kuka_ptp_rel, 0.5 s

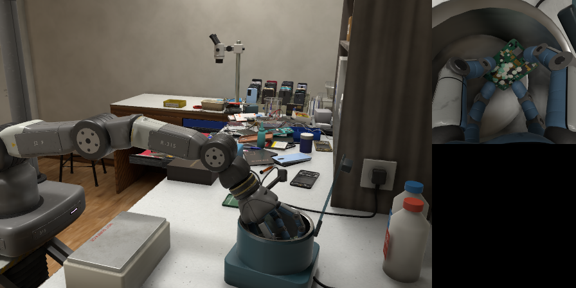R joints -1 72 27 1 42 90, 707 17 79, 62 2 -78, 2 -100 -1, 31, tips 0 -22 123, 37 0 123, 0 23 123, -24 0 123. Torso joints 105. Camera 758 -656 487, -27 92 -29, 96 29 2

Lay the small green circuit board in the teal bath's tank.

PTP_REL {A1 0.00, A2 0.10, A3 -0.18, A4 0.00, A5 0.09, A6 0.00}
GRIP(55.9)
SET_thumb({thumb_x 0.0, thumb_y -14.1, thumb_z 0.7})
SET_index({index_x 1.6, index_y 0.0, index_z 0.5})
SET_middle({middle_x 0.0, middle_y 14.1, middle_z 1.8})
SET_ring({ring_x -17.0, ring_y 0.0, ring_z 1.6})
